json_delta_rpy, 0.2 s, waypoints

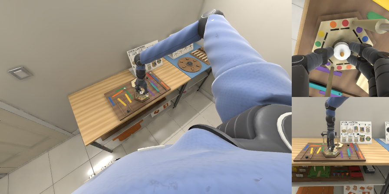R 713 -199 77, -1 1 -100, 81 59 -1, 28, tips 0 -25 176, 15 26 178, -15 25 178. Base. Head -20 55. Camera 126 -31 880, 53 -19 -82, -34 -94 0

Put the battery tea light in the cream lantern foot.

{"arm": {"position": {"x": -0.6, "y": 0.6, "z": -5.5}, "rotation": {"roll": 0.0, "pitch": -0.1, "yaw": 0.0}, "grip": 0.09, "thumb": {"thumb_x": 0.0, "thumb_y": 7.2, "thumb_z": -2.3}, "index": {"index_x": 0.0, "index_y": -5.9, "index_z": -1.7}, "middle": {"middle_x": 0.0, "middle_y": -5.7, "middle_z": -1.6}}, "head": {"pan": 0.1, "tilt": 0.0}}
